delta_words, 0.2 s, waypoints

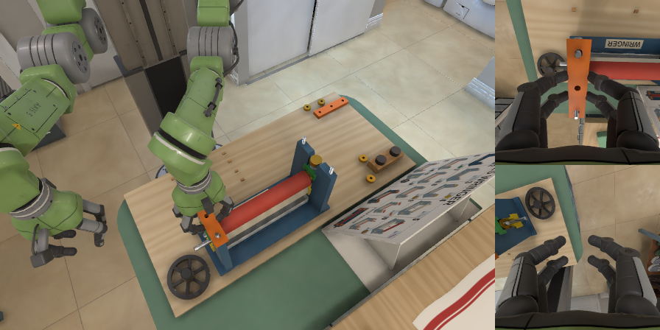R -324 537 196, 0 100 0, -94 1 -33, 33, tips 18 -25 147, 18 24 146, -18 24 147, -18 -24 146. L -103 587 259, -1 100 0, 85 1 52, 23, tips 19 20 145, 18 -19 144, -18 -19 145, -18 20 144. Base. Camera 800, -2 83 55, 100 3 0

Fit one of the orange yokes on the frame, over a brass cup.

R right 0 close 1t500500500i500500500m500500500r500500500 L down 1 tipaway 0 close 13t500501500i500500501m500500501r500500501 B500500500
